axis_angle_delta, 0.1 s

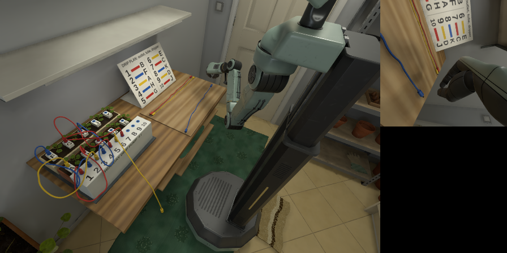R 443 -496 913, 17 -60 -78, 98 14 11, 0, tips 20 45 149, 22 68 150, 8 52 90, -13 49 80. Base. Camera 79 674 1613, 27 -64 -72, -88 -46 9

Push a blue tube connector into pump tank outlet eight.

position: -0.2 0.1 -3.4; rotation: 0.00 0.00 -1.00 2.0; thumb: 0.0 0.0 0.0; index: 0.0 0.0 0.1; middle: 0.0 0.0 0.1; ring: 0.0 0.0 0.1
base: 0.0 0.0 0.0
